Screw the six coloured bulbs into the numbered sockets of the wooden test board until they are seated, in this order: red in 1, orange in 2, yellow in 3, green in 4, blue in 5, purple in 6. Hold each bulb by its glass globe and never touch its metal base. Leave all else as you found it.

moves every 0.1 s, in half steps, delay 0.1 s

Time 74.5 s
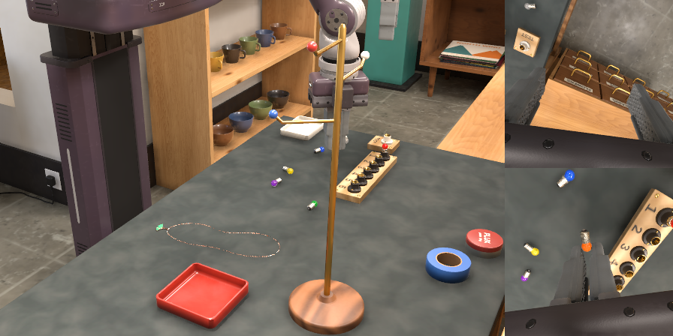C527 R540619508500600500598500521009e495511525 L568584568499600500524500597094e523484599

R574486495500394500500
R572488494497402494500
R574490493492416483500
R564494497483440468500
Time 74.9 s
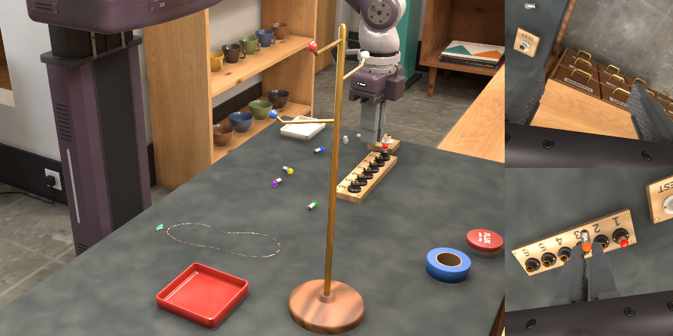C527 R556616507501600499556500583009e499523526 L568584568500600500524500597094e523484599

R540498498479472452500
R516498500480492442500
R502496500481500438500
R498498500481500440500
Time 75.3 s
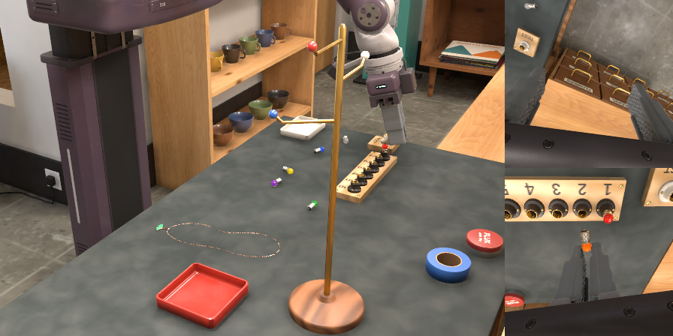C527 R567616506531594490531500595009e497516528 L568584568499600500524500597094e523484599

R496502499479502440500
R496504503482502446500
R494502501485502454500
R496500501489500465500
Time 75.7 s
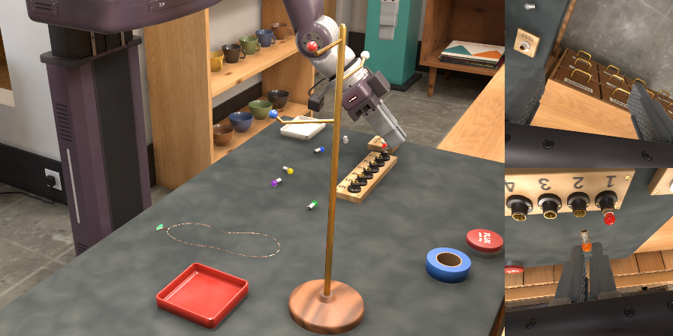C527 R567617506566572478531501595009e494515529 L568584568499600500524500597094e523484599

R494502501492500475500
R496504501496500484500
hold
hold
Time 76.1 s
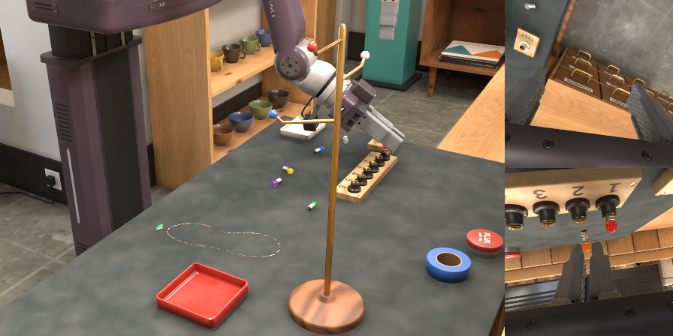C527 R567617506579556474531500595009e494522529 L568584568499600500524500597094e523484599

hold
hold
R496508501498498500500
R496516503494496501500
R494516503494496501500
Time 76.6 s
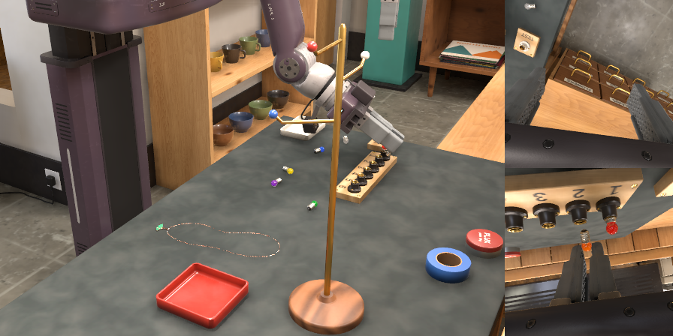C527 R566619506579556474530501595009e494524529 L568584568499600500524500597094e523484599

R492506503
R488498504
R488492504
R488492504
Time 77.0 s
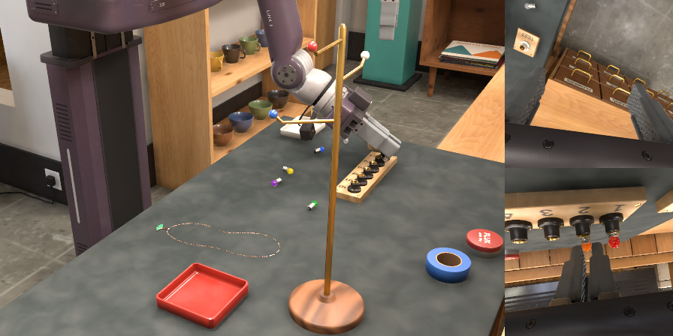C527 R565620507579555474529504596010e494524529 L568584568499600500524500597094e523484599

R488492504
R490490503
R494488501
R494486501
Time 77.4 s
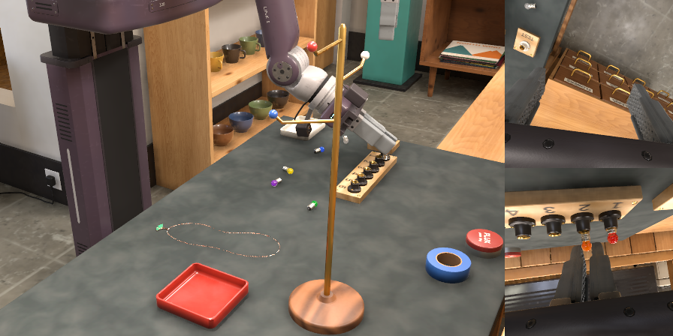C527 R564619507579555474529503596010e493522530 L568584568499600500524500597094e523484599

R492488503
R489492506
R487496506
R488502504
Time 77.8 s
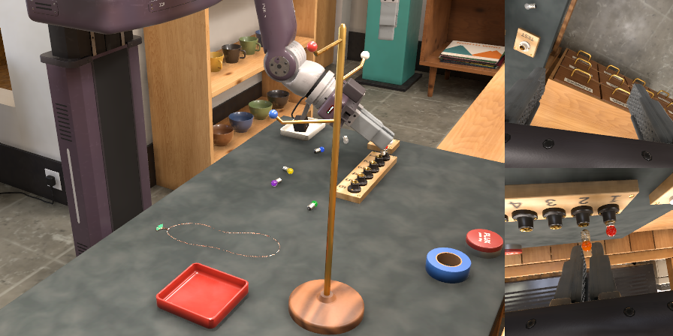C527 R562617508579556474529503596009e493520530 L568584568499600500524500597094e523484599

R494506501
R496508501
R498506500
hold
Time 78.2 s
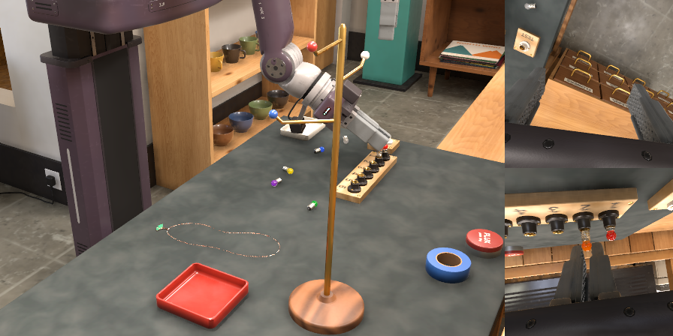C527 R561618508579556474529503596009e493521530 L568584568499600500524500597094e523484599

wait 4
R496498501
hold
hold
R496498501500500502508
hold
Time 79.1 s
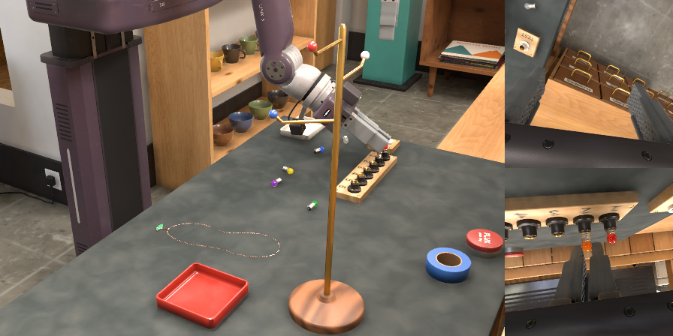C527 R561619508579556474529503596018e493521530 L568584568499600500524500597094e523484599

hold
hold
R498498502503500506500
R498500502508502517500
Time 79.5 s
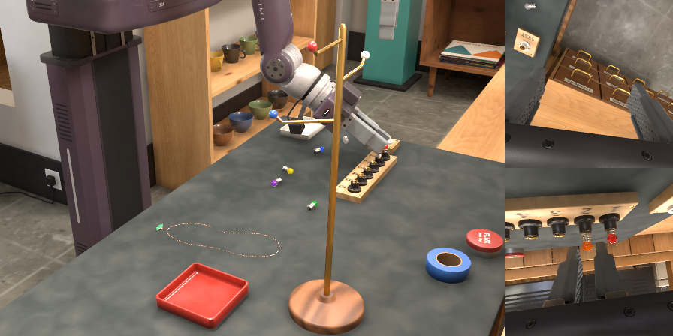C527 R561619508578557474529504596017e493521530 L568584568499600500524500597094e523484599

R496500501513502533500
R494500501518504544500
R494500501519504550500
R494502503520502554500
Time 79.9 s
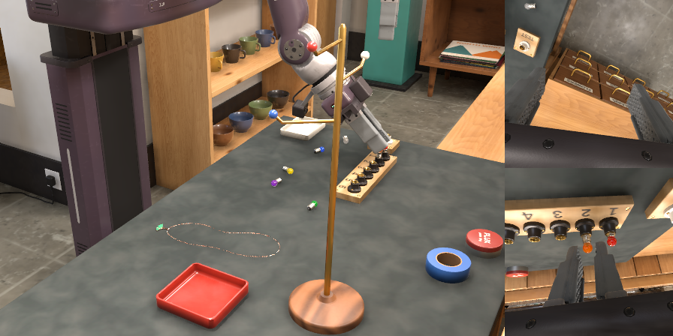C527 R560619508561577480530501595017e493515530 L568584568499600500524500597094e523484599

R494502503520502554500e523498493 Le502504500
R494502503518502554500
R494504503518500554500
R494504501518500554500
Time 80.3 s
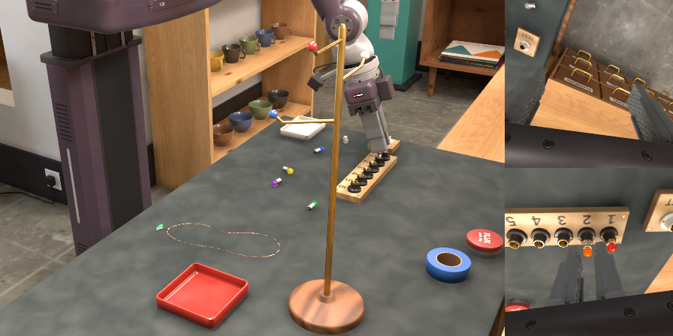C527 R559620509527596491531500595017e497514528 L568584568500600500524500597094e523484599

R494502501510474543497
R494500501501430522500
R494502503497408507500
R496502503498416500500
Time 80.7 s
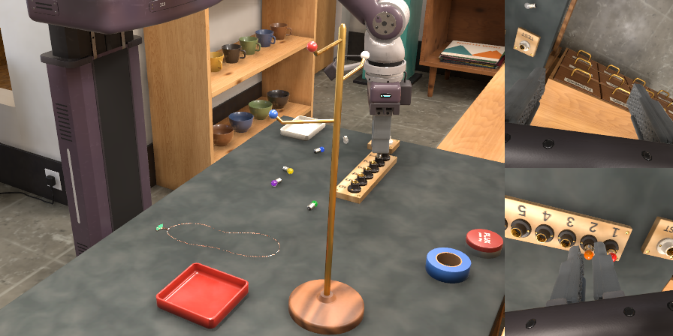C527 R559621509503600499490501600014e500527527 L568584568499600500524500597094e523484599

R498502500498444500500
R498500498498474500500
hold
R498498502
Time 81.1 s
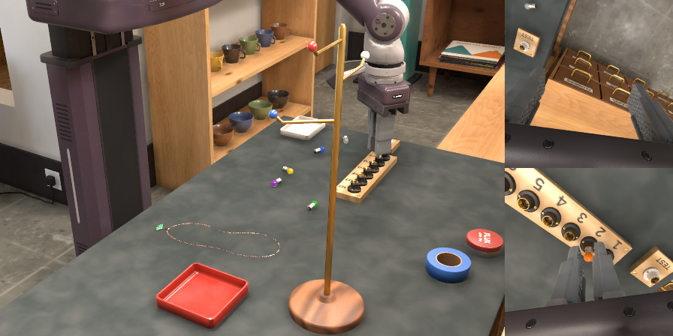C527 R559622509503600499465502594014e500527527 L568584568499600500524500597094e523484599

hold
hold
hold
R498500500
R500500498500500498497
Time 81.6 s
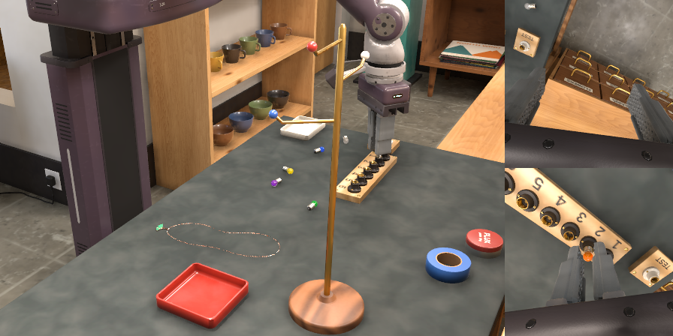C527 R559622509503600499466502594014e500528527 L568584568499600500524500597094e523484599

hold
R498498500500500500497
hold
R498498500500508500500
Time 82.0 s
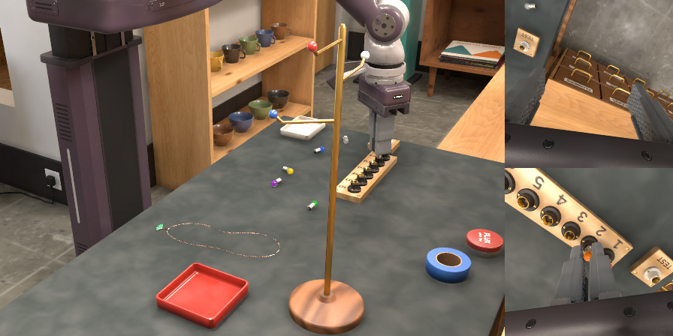C527 R559622509503600499466503594010e500528527 L568584568499600500524500597094e523484599

R498498500502550498500
R498498500504594497500
R498498500504616497500
R498498500504622499500
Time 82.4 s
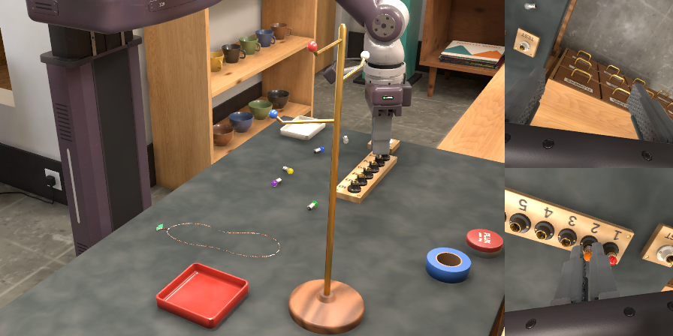C527 R559622509504600499511501599010e500528527 L568584568499600500524500597094e523484599

R498498502506622497500
R498498502506622497500
R498498502504620497500
R498498502504622497500
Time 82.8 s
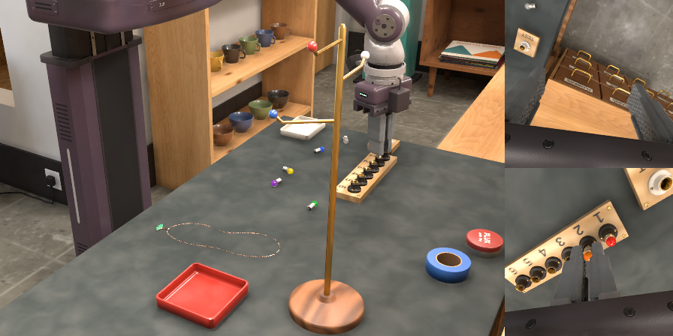C527 R559622509503600499584498554010e500528527 L568584568499600500524500597094e523484599

R498498502504622497500
R498498502506622497500
R498498502506620497500
R500498502504620497500
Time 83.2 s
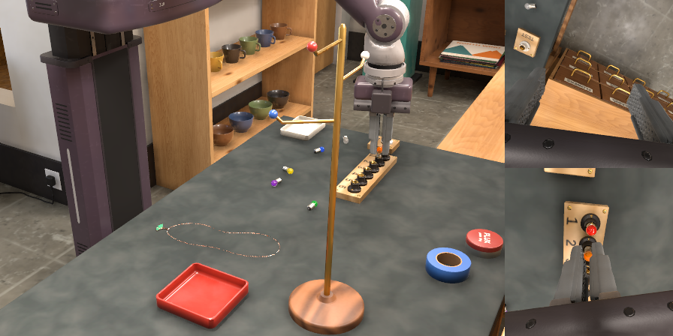C527 R559622509503600499590497457010e500528527 L568584568499600500524500597094e523484599

R500498502504622497500
R500498502504620497500
R500498502504620497500
R500498502504614497505
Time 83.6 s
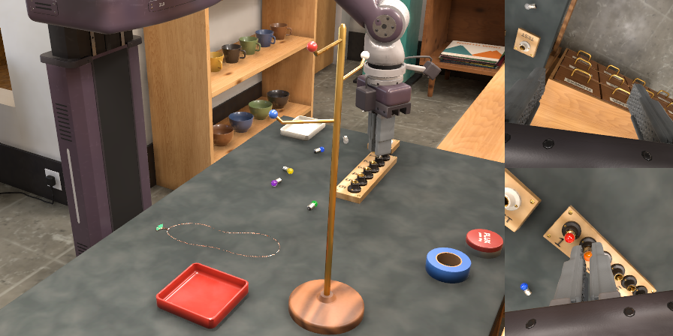C527 R559622509503600499523498403010e500529527 L568584568499600500524500597094e523484599

R500498500502572498500
R498498500500520498500
R496494501498454500500
R496490501496404501500
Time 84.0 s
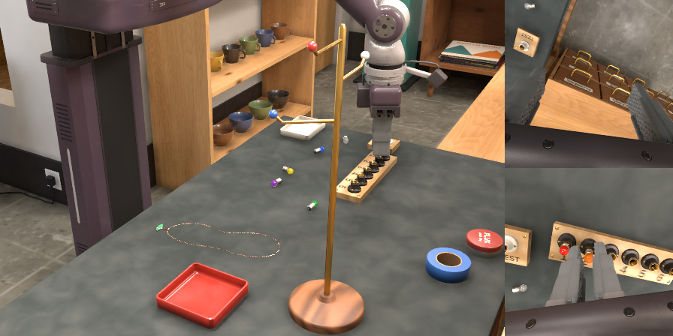C527 R559622509504600499505498400015e500528527 L568584568499600500524500597094e523484599

R496492501496382501500
R496494503496378503500
R498496500496378503500
R498498500496378503500
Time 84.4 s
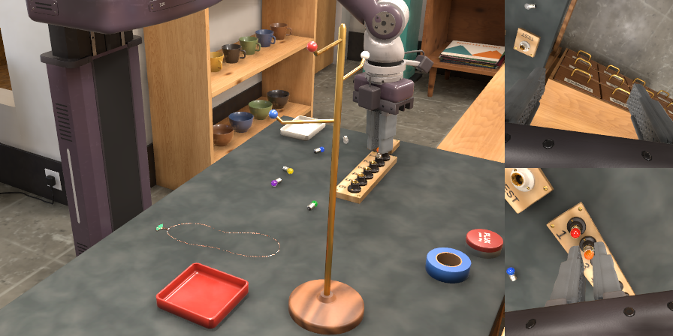C527 R559621509504600498574496432015e500527527 L568584568499600500524500597094e523484599

R498498500496380503500
R496498503496378501500
R496498501496378501500
R498498500496378503500
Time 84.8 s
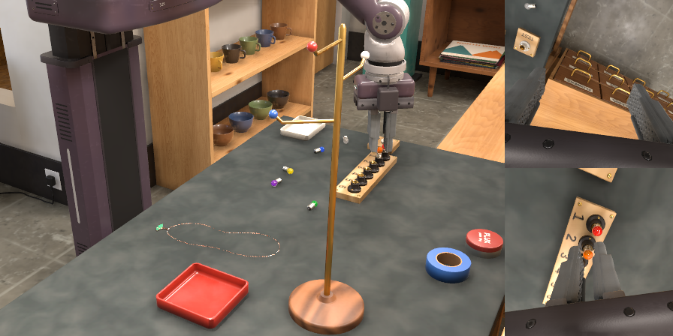C527 R559621509504600499596497526015e500527527 L568584568499600500524500597094e523484599

R498496500496378503500
R498498500496378503500
R498498500496380501500
R496498501496378501500
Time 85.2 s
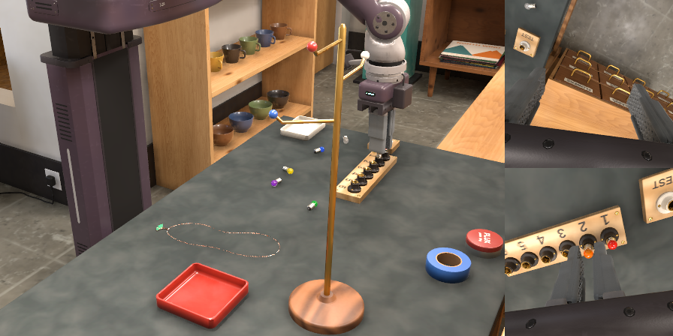C527 R559621509503600499550499587015e500528527 L568584568499600500524500597094e523484599

R496498501496380503500
R498498502496378503500
R498498502496378501500
R498498500496378501500
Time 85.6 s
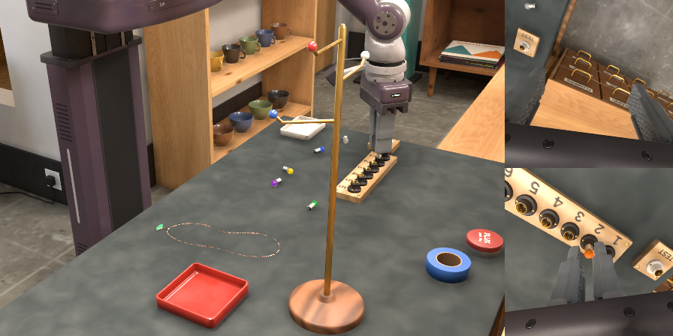C527 R559621509503600499463502593015e500528527 L568584568499600500524500597094e523484599

R496498501494378501500
R496498501494378501500
R498498500496378501500
R498498500496380503500
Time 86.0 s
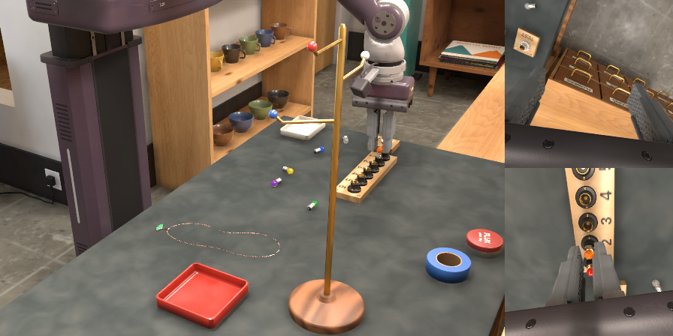C527 R559621509504600499405504530015e500527527 L568584568499600500524500597094e523484599

R498500500496378503500
R498502502496378501500
R496504501496378501500
R496504501496386501500
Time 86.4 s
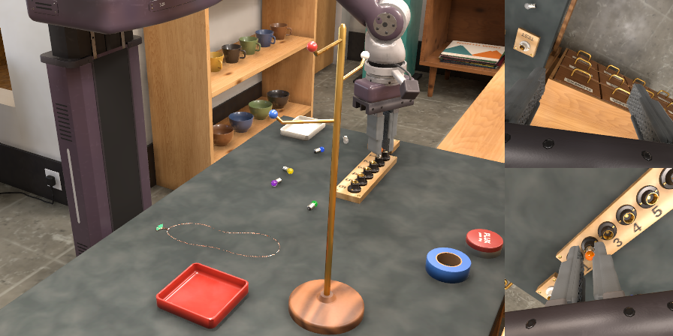C527 R559621509503600499417502444015e500528527 L568584568499600500524500597094e523484599

R496502501498428500500
R498500500500474500500
R498498500500496500500
hold
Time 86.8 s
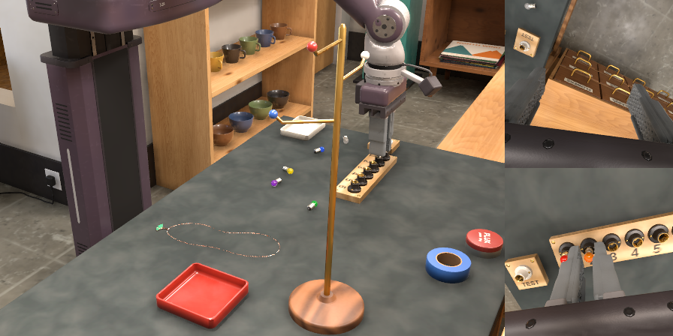C527 R559622509503600499449501414015e500529527 L568584568499600500524500597094e523484599

hold
R496498503
R494496503500500500497
R494496503500500500496
hold
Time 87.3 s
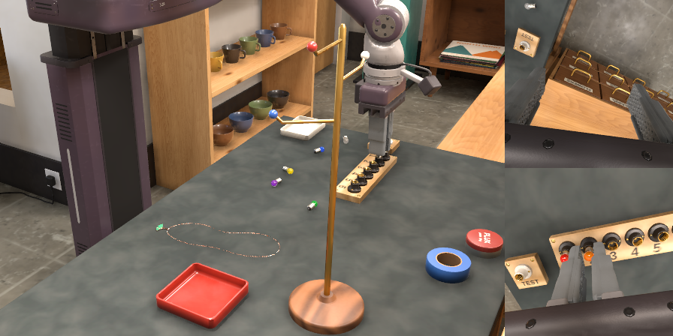C527 R559622509503600499449501414011e500529527 L568584568499600500524500597094e523484599

R498498500500500500497
hold
hold
R498498500500508500500
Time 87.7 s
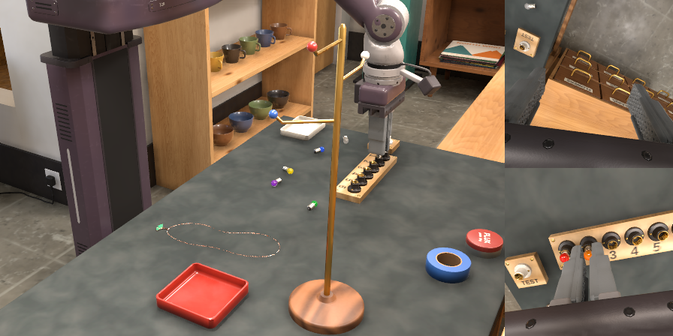C527 R558622509503600499449501414009e500528527 L568584568499600500524500597094e523484599

R498498500502550500500
R498498500502596498500
R498498500502616498500
R498498500504620497500
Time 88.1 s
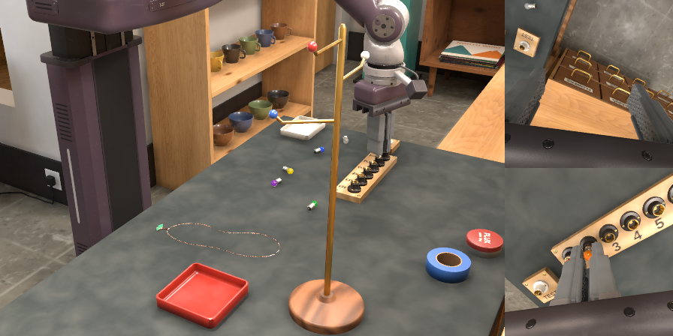C527 R559622509503600499410502456009e500528527 L568584568499600500524500597094e523484599

R498498500504622499500e504500497 Le500504498
R498498500504622499500
R496498501504622497500
R496498501504622497500
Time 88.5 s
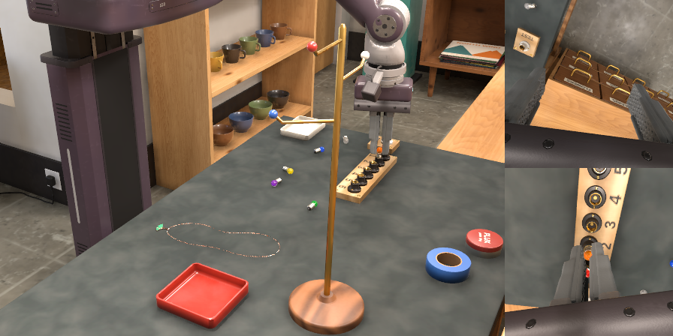C527 R559622509504600499410504543010e500527527 L568584568499600500524500597094e523484599

R496498501504620499500
R494498501504622499500
R494498501504622499500
R494498501504622499500
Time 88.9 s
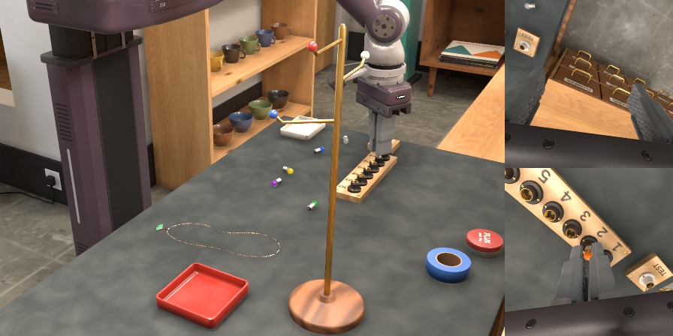C527 R559622509504600499477502597010e500527527 L568584568499600500524500597094e523484599

R494498501504620499500
R494498503504622499500
R494498503504622499500
R494498503504620499500
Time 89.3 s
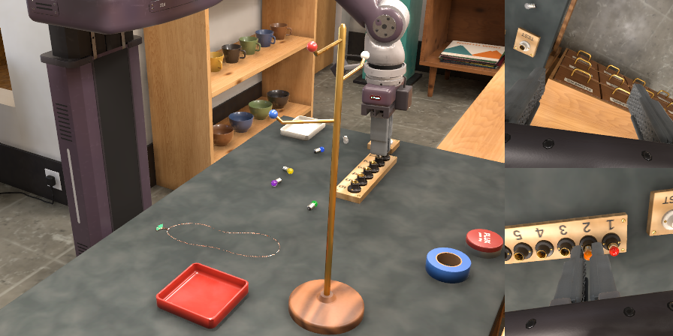C527 R559622509503600498562499579009e500528527 L568584568499600500524500597094e523484599

R495498505506622499500
R495498505506622497500
R495498505504622497500
R495498505504622499500
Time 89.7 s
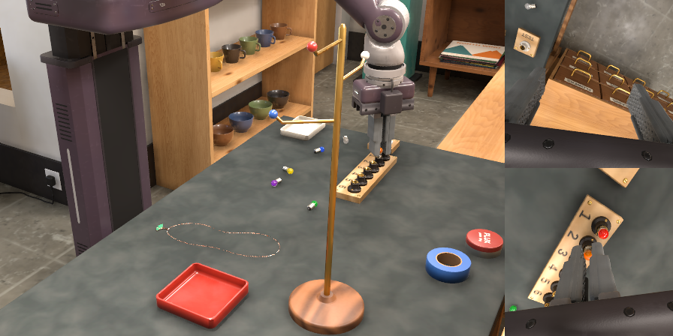C527 R559622508504600498600497501009e500528527 L568584568499600500524500597094e523484599

R497498505504622499500
R497498505504622497500
R497498505504620497500
R499498504506620497500
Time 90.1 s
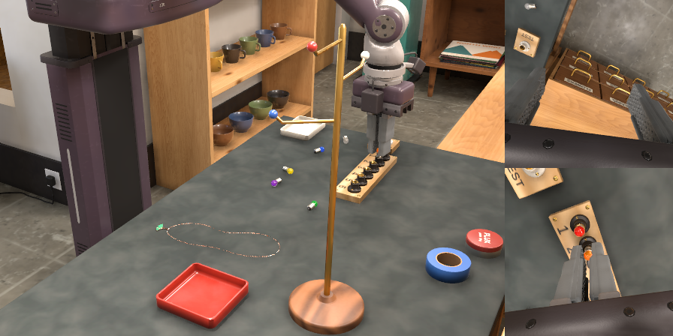C527 R559622509503600498563497422009e500528527 L568584568499600500524500597094e523484599

R499498504504622497500
R499498504504614497505
R498498502502570498500
R498498502502526500500
